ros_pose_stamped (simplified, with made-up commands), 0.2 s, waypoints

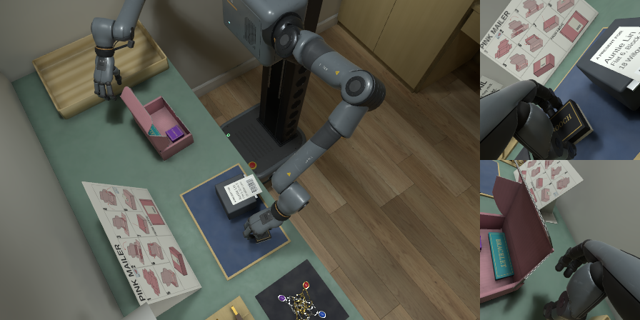R 593 -167 962, -2 -1 -100, 76 65 -2, 54, tips 17 12 124, 27 82 125, 6 82 125, -16 82 121. L 446 557 859, 5 13 -99, -96 28 -1, 50, tips 16 -12 124, 26 -79 125, 6 -79 125, -13 -41 58. Base. Camera 685 800 2063, -25 -37 -90, -82 57 -1
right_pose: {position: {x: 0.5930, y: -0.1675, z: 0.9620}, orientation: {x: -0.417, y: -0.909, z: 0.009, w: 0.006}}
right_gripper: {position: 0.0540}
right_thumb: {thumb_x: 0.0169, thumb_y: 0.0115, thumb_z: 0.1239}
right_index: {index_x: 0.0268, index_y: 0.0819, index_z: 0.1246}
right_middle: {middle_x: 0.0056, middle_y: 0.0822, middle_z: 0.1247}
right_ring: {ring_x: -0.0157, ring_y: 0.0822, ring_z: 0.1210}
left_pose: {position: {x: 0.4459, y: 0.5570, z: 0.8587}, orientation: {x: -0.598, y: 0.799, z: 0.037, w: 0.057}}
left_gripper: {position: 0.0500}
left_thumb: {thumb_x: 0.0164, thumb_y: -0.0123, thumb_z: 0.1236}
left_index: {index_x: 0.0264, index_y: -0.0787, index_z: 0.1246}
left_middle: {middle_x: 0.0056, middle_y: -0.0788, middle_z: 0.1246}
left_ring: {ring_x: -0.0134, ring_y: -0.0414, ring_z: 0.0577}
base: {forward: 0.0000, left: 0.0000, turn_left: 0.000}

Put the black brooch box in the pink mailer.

right_pose: {position: {x: 0.5931, y: -0.1679, z: 0.9619}, orientation: {x: -0.417, y: -0.909, z: 0.009, w: 0.006}}
right_gripper: {position: 0.0536}
right_thumb: {thumb_x: 0.0170, thumb_y: 0.0112, thumb_z: 0.1239}
right_index: {index_x: 0.0270, index_y: 0.0825, index_z: 0.1248}
right_middle: {middle_x: 0.0056, middle_y: 0.0827, middle_z: 0.1247}
right_ring: {ring_x: -0.0162, ring_y: 0.0828, ring_z: 0.1210}
left_pose: {position: {x: 0.4464, y: 0.5214, z: 0.8945}, orientation: {x: -0.563, y: 0.825, z: 0.027, w: 0.040}}
left_gripper: {position: 0.0351}
left_thumb: {thumb_x: 0.0178, thumb_y: -0.0227, thumb_z: 0.1227}
left_index: {index_x: 0.0255, index_y: -0.0727, index_z: 0.1239}
left_middle: {middle_x: 0.0056, middle_y: -0.0727, middle_z: 0.1236}
left_ring: {ring_x: -0.0133, ring_y: -0.0415, ring_z: 0.0575}
base: {forward: 0.0001, left: 0.0000, turn_left: 0.000}
